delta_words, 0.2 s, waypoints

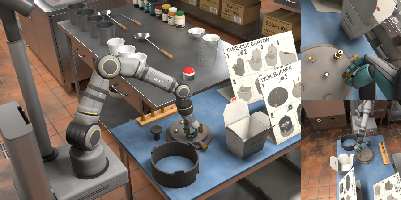R 112 965 1198, -26 93 26, 68 37 -63, 11, tips 9 28 104, 20 49 104, 7 54 106. Base. Camera 1906, -3 55 83, 100 5 0

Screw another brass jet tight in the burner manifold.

R left 2 near 1 cw 29 close 11t508513496i499497499m498489496 B501501500
